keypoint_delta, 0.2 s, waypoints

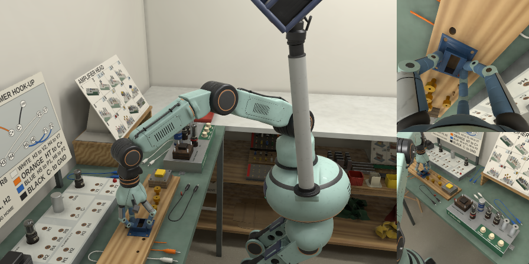R -216 771 969, 0 100 0, -98 0 20, 28, tips 0 -49 147, 7 5 146, -6 6 147. Base. Camera 1668, -1 42 91, 100 1 0

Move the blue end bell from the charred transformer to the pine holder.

R499496500511500498488500502t500493500i508505500m491504500 B500500500
